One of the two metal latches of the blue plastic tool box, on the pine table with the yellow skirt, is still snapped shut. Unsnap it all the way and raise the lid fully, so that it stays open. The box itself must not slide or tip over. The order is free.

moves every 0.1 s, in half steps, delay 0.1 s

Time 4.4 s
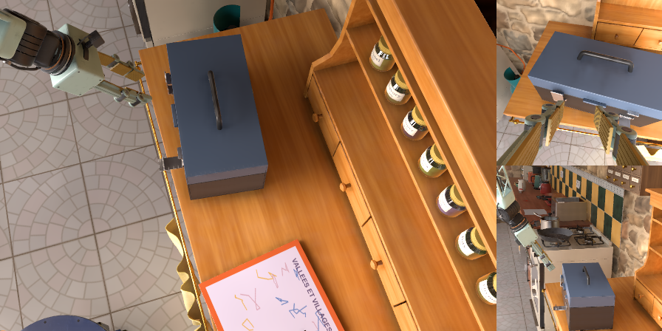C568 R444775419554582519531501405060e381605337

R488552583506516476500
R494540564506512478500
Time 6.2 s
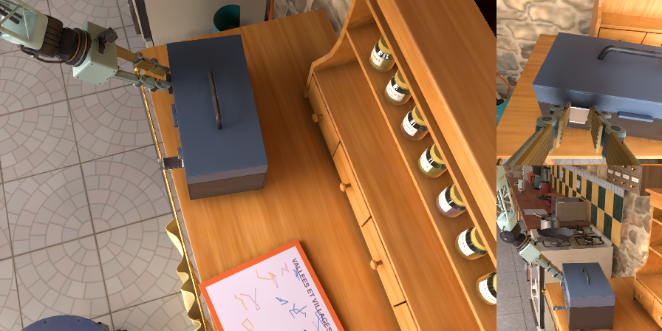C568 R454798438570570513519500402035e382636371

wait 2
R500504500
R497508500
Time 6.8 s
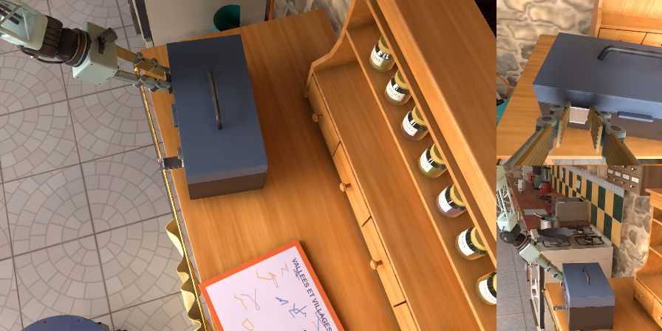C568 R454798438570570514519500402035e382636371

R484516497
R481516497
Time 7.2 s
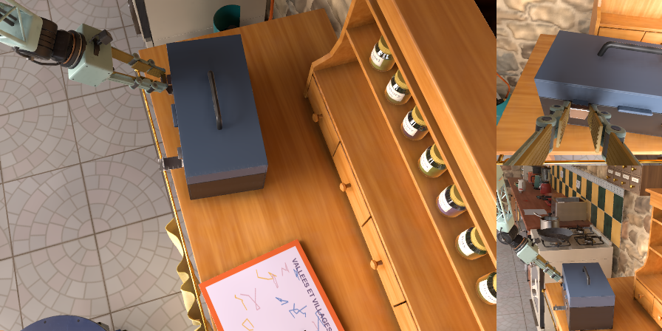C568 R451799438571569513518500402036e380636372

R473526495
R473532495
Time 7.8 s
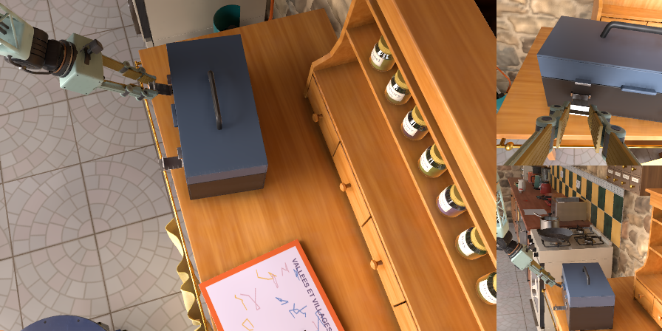C568 R444808436571570513519500402036e376641377

R500530500
R500522500499498504540
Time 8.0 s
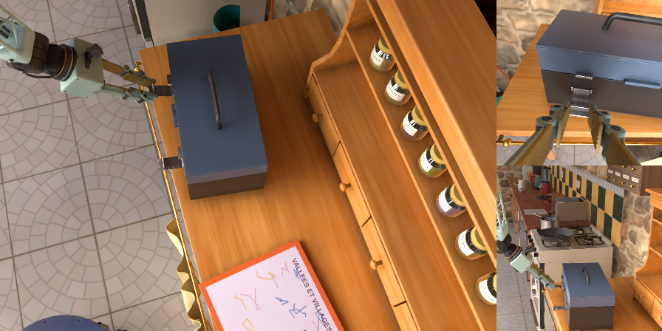C568 R444812436571569514519500402036e376644379

R500512500500498503540
R500506500500500503540
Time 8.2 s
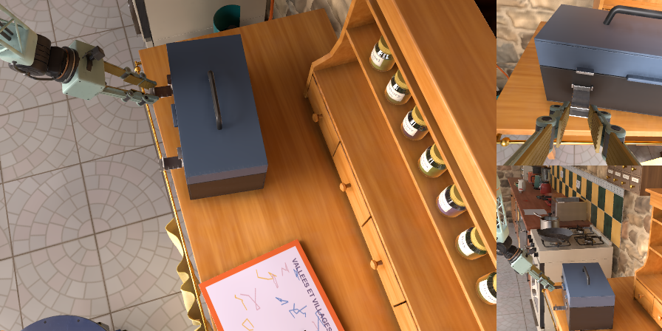C568 R444814436570570514519500402036e376646380

R500506500499500501540
R501500499499500501540
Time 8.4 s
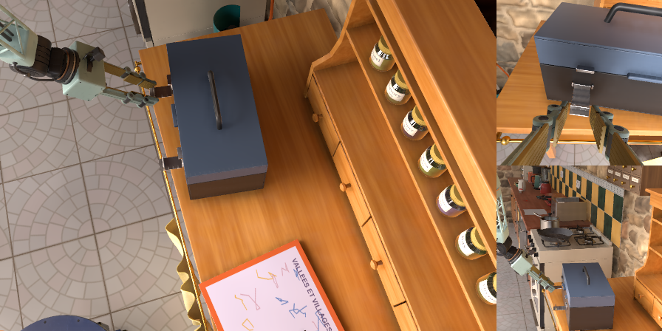C568 R444815436570570514519500402050e377646380

R500498500501498501528
hold
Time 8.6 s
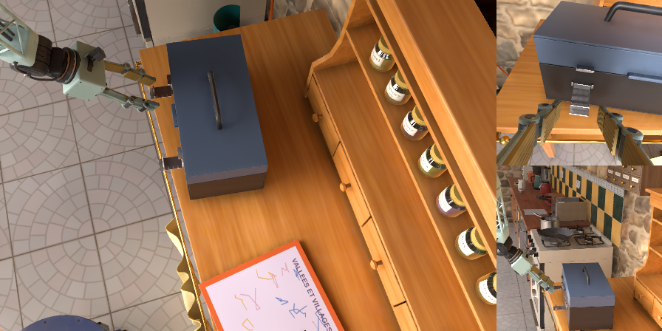C568 R444815436570570513519500402079e377646380

R500498500500500500500
hold
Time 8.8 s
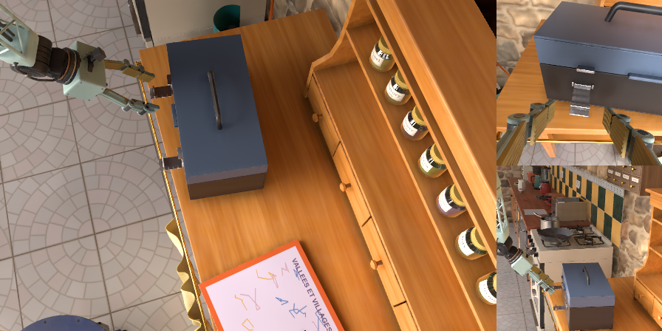C568 R444815436569571514519501402092e377646380

hold
hold
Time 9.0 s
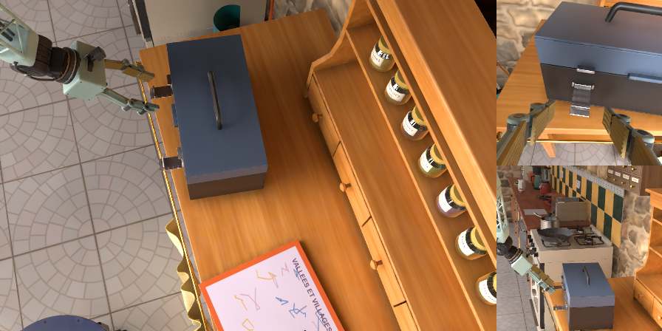C568 R444815436569571514519500402092e377646380

R500478497
R501454490
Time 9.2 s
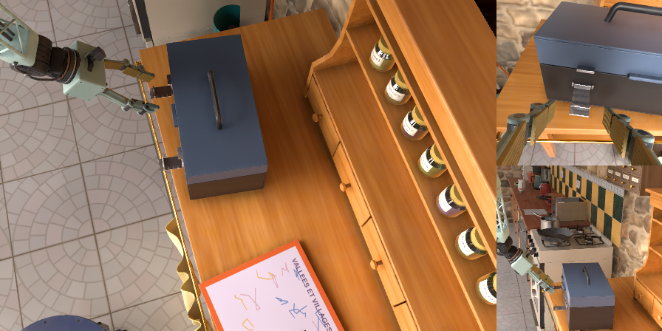C568 R444815436569571514519500402092e377646380

R506432476
R512428462
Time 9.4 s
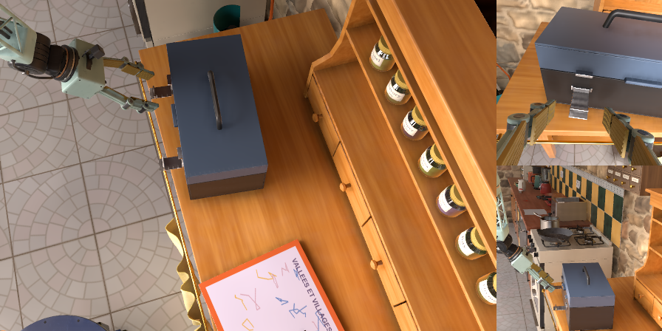C568 R444810435570570514519500402092e376642377

R519436445
R526448432
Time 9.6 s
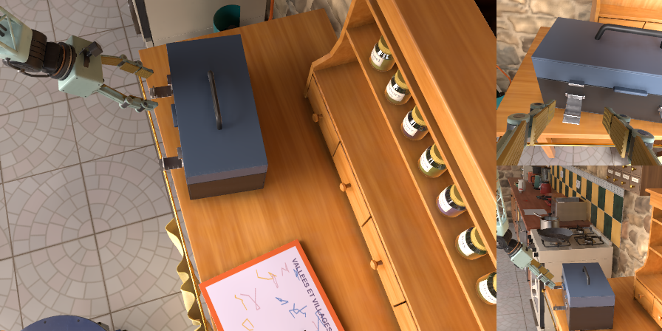C568 R444804433569571514520501402092e377635371

R531468423
R532480422
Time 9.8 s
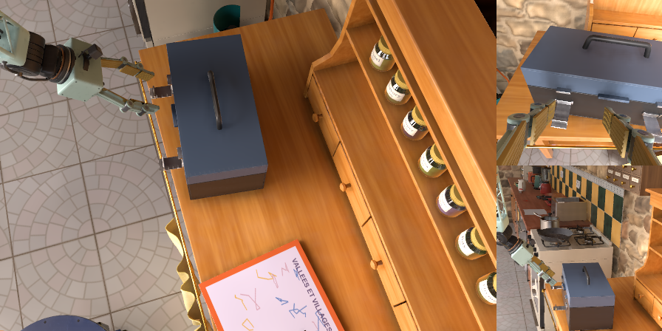C568 R447796425569571515520501402092e379629365

R526492435
R520502451
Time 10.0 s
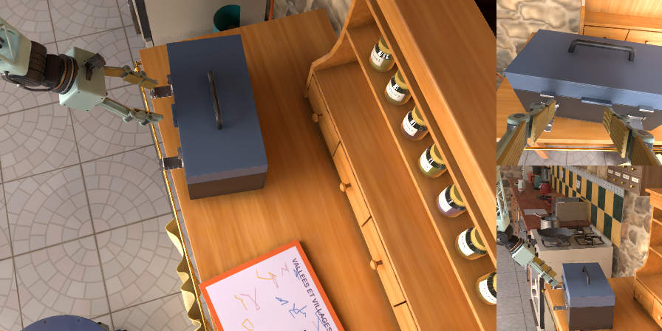C568 R451794416569571515520501402092e381624361

R510504474
hold
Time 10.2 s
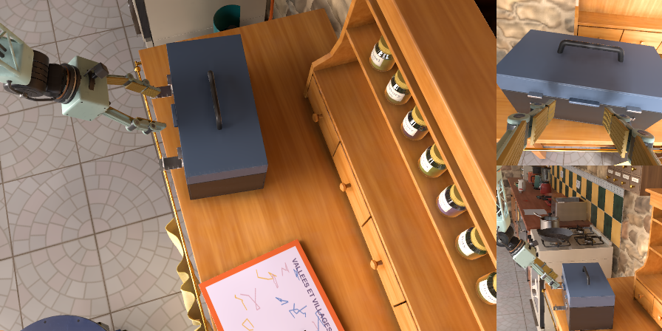C568 R453794411569571515520501402092e384623359

hold
hold
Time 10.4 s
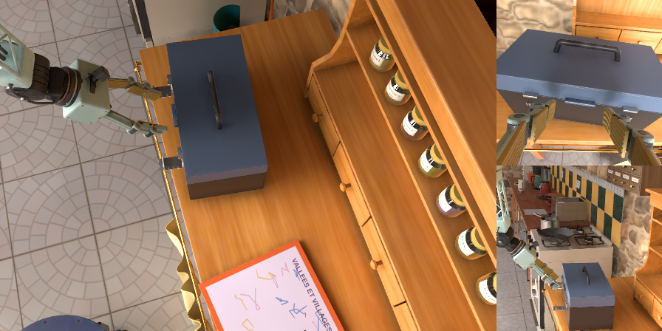C568 R453794410569571515520501402092e384623359

R517518502
R532534507
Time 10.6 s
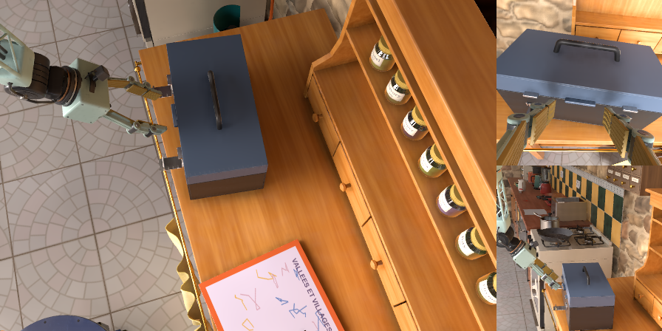C568 R453794410569571514519501402092e384623359

R536538508500502500500
R522526506500502500468
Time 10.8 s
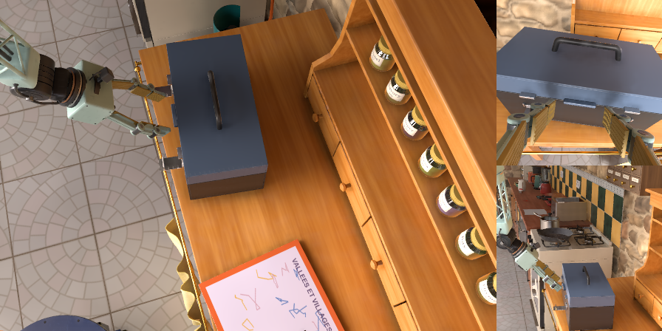C568 R456798410569571514519500402092e387626361

R510512501500500500500
R504506501
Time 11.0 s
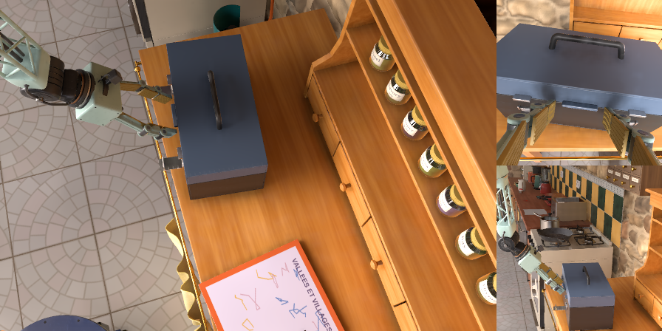C568 R459800411570571513518500402092e389629363

hold
hold
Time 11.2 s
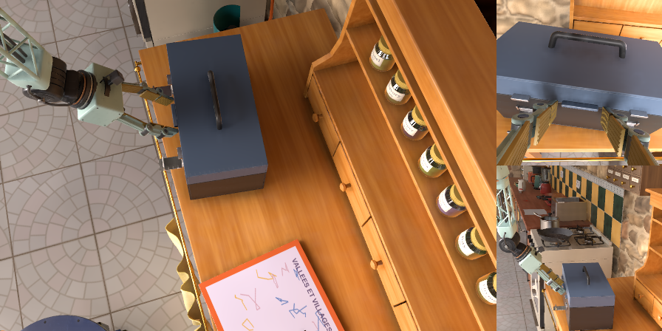C568 R460801411569571513518500402078e389630364

R500500500
hold
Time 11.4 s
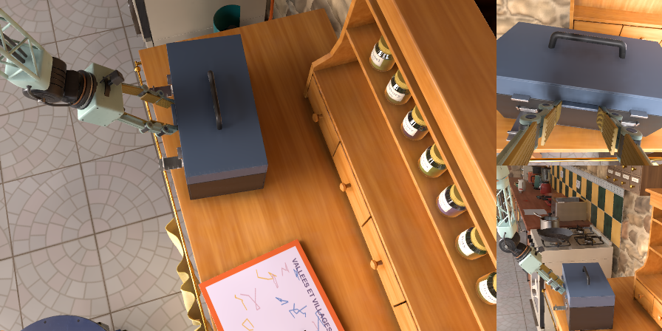C568 R460801411570571513518500402069e389630363

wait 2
R501490501
R501480501
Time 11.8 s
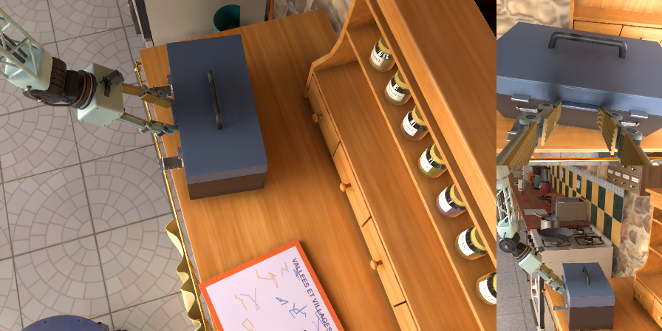C568 R460801411569571513518500402069e389630364

R504460501
R507444501500500500500
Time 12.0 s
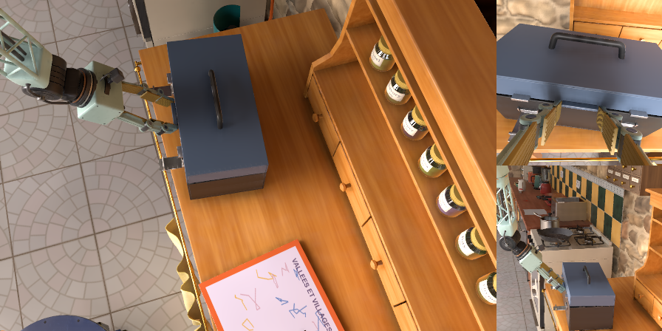C568 R460799411569572513518500402069e389628362

R513426503
R522416506500500500500
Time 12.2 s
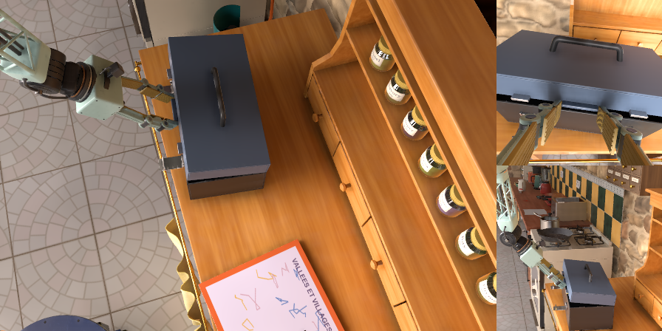C568 R460794411568572512518500402069e389624358

R533408508500500500500
R546402509500500500500
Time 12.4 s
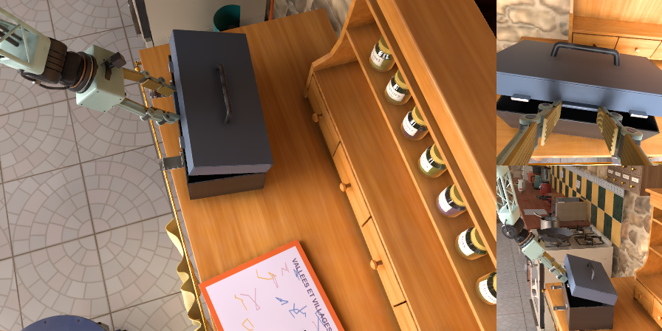C568 R463783411567573512518499402069e388618352

R557406511501498501500
R566412513501498501500
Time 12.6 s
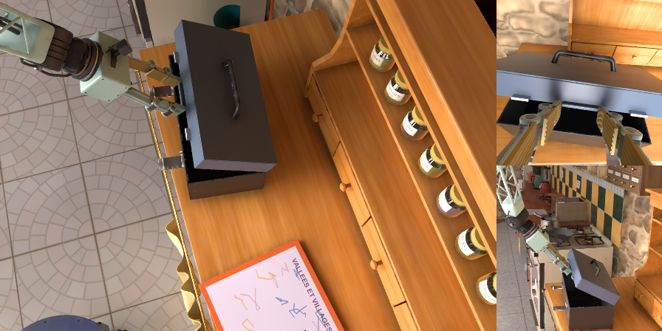C568 R468773412566574512518499402069e389612345

R575420515500500500500
R582428516500500500500
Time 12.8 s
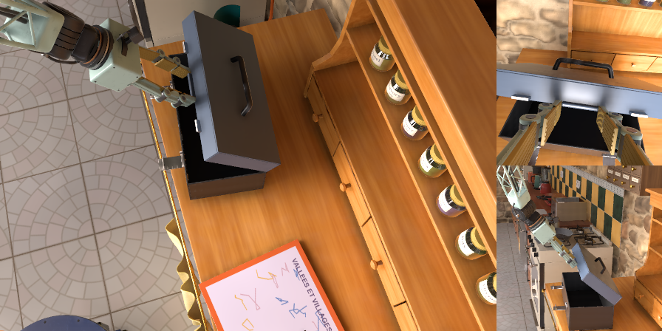C568 R475764414565575512519500402069e391608338

R589438517500500500500
R596446518500500500500
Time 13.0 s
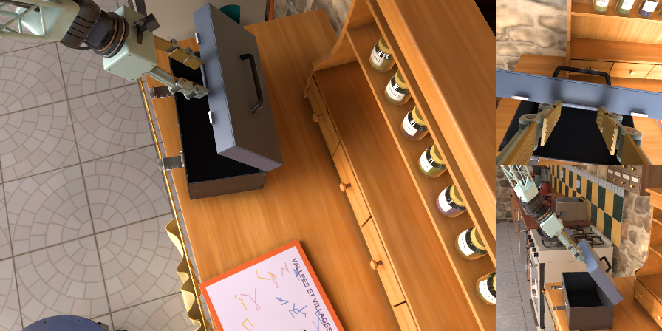C568 R484757415564576512519500402069e394606334

R599458521500500500500
R602468521500500500500
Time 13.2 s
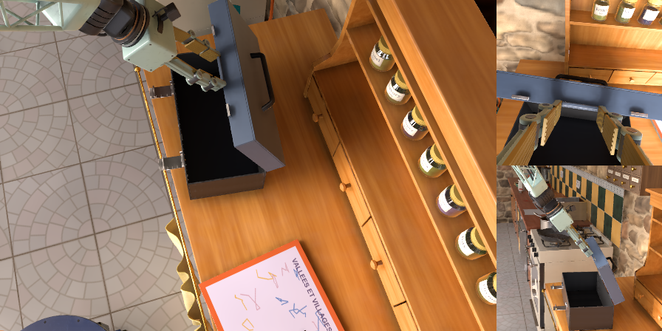C568 R494751417562578511519500402070e398606332

R602480521501500499500
R597488520501500499500
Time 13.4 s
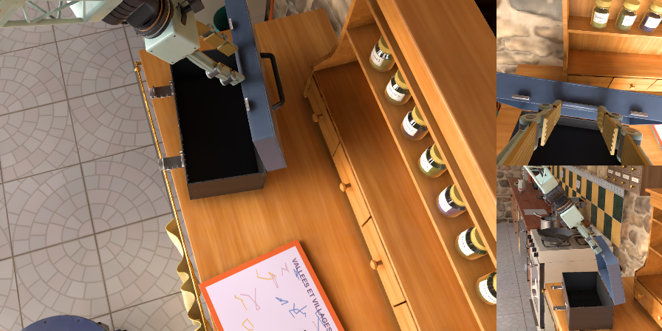C568 R505748419560579511519500402069e404608331

R586498518500500497500
R575502515501500496500
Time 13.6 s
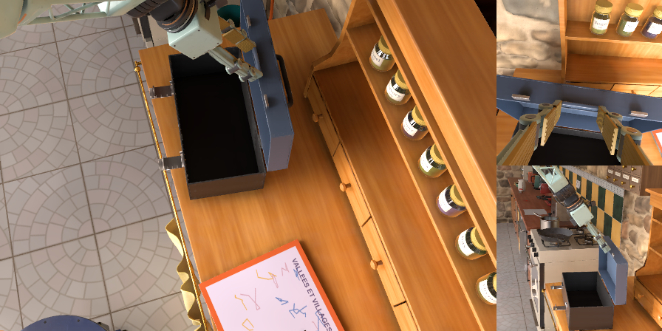C568 R515748421558581511518500402070e410611332

R559506512
R543506509501500496500
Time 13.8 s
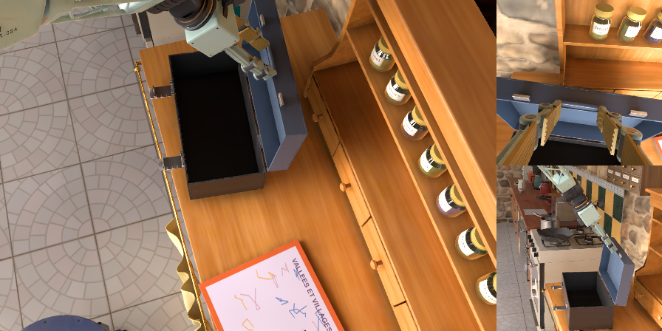C568 R522748422558581511518500402070e414614333

R526504507
R514502505500500497530
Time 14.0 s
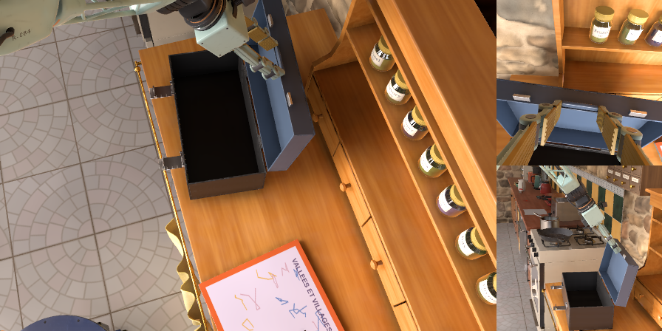C568 R526749423558581511518500402069e417616334

R507500504
hold
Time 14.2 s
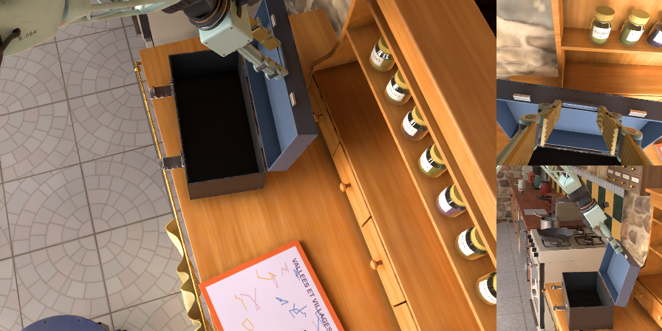C568 R528749424559580511518500402075e419617335

hold
hold
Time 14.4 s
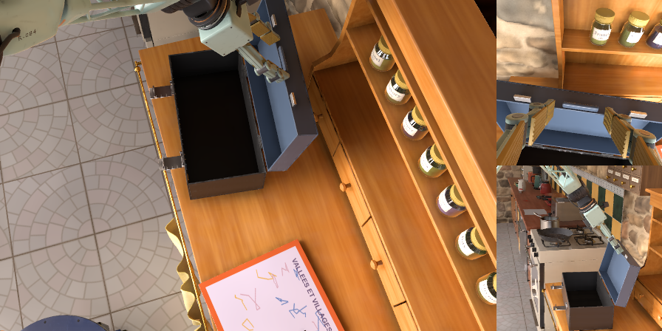C568 R528749424559580511518500402100e419617335

hold
hold
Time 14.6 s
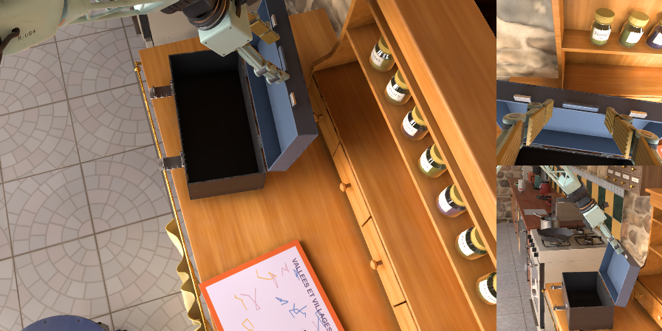C568 R528749424559580511518500402100e418617335

hold
R487484497500500500540
R470468492500500500540
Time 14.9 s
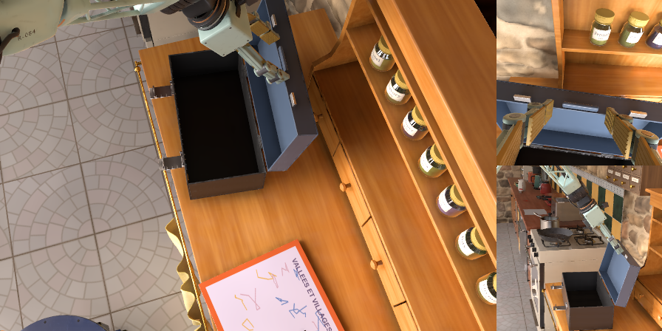C568 R528749424560580511518500402100e418617335

R446452489500500500540
R433450488500500500540
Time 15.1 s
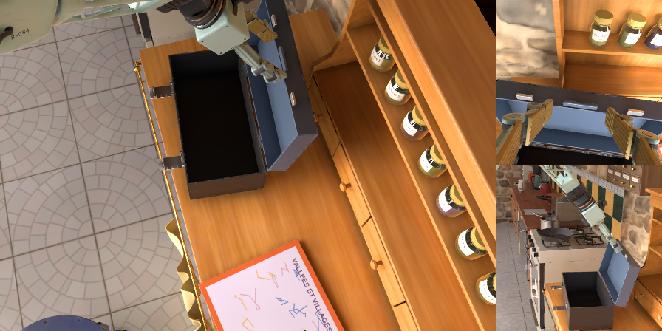C568 R525746423560580511518500402106e416615334

R423456485499500501540
R418460484499500501540
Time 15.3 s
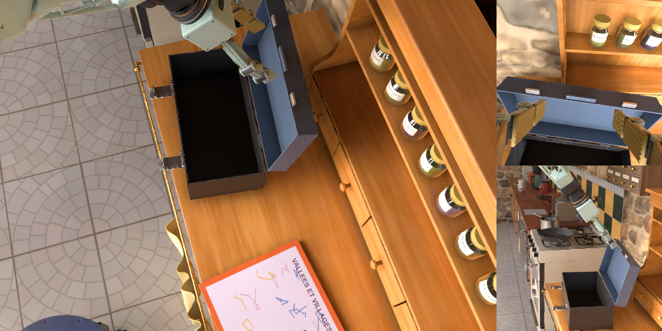C568 R518741422560579512519500402134e410610330

R415468484499502501536
R417474482497502503500
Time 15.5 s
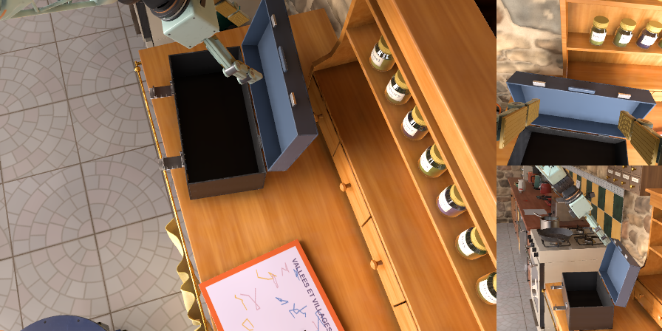C568 R509736420560579512519501402151e404605327

R430482486
R450488490
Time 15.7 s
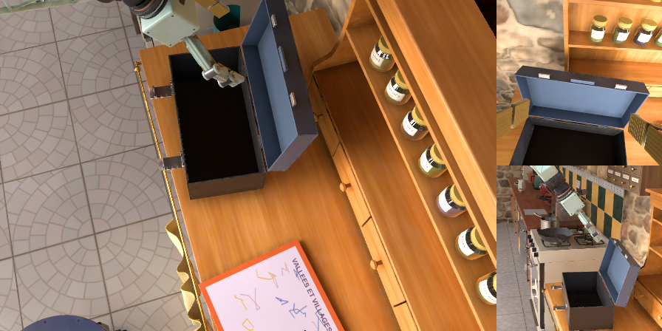C568 R500733419560579512519500402176e399602324

R474496496
hold
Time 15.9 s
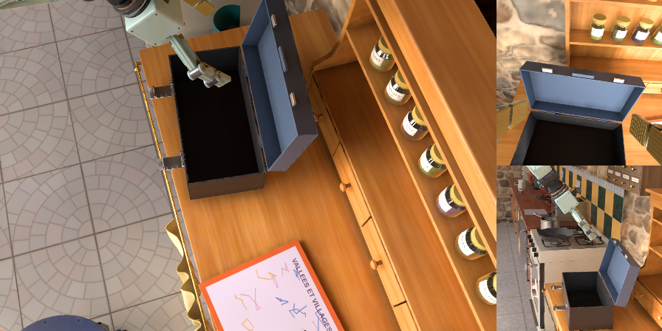C568 R495731418560579512519500402176e395599322

hold
hold
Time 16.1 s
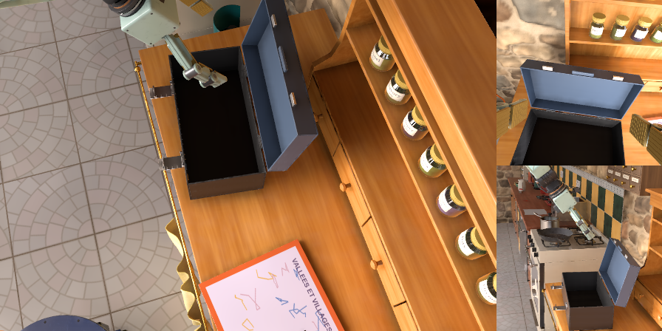C568 R494731417560579511518500402176e395599322

hold
hold
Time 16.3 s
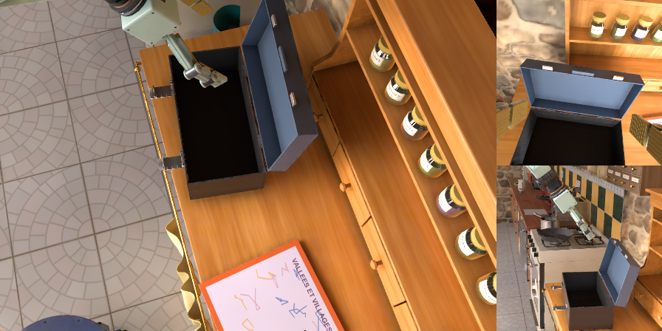C568 R494732417559580511518500402176e395599322

hold
hold
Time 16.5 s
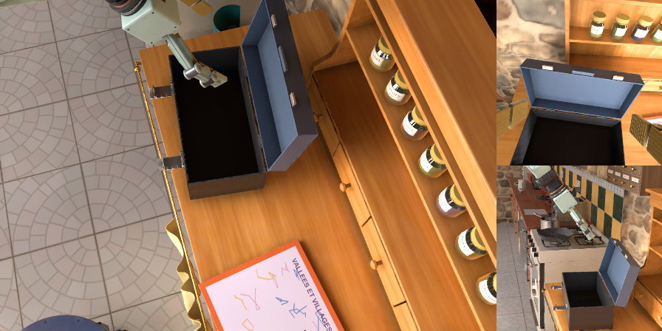C568 R494732417559580511518500402176e395599322

hold
hold
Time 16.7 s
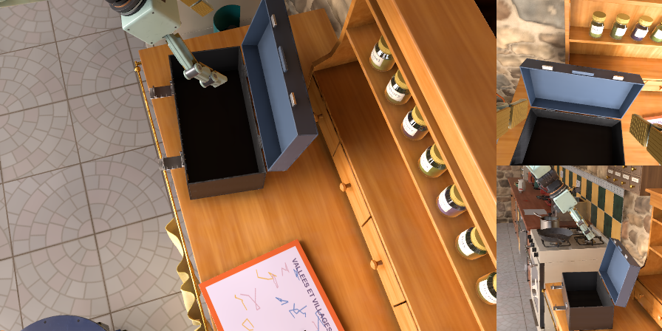C568 R494732417559580511518500402176e395599322

hold
hold
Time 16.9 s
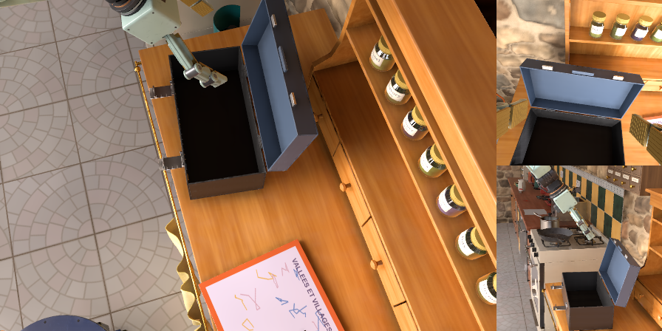C568 R494732417559580511518500402176e395599322

hold
hold
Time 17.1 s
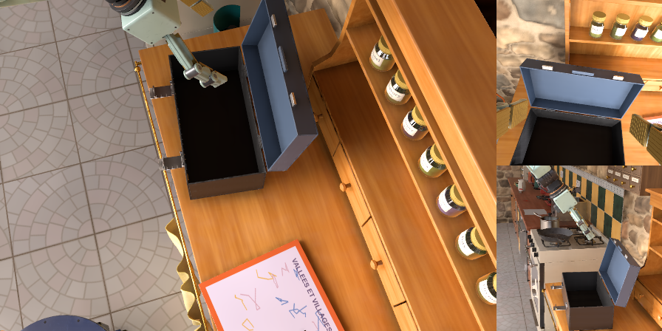C568 R494732417559580511518500402176e395599322

done
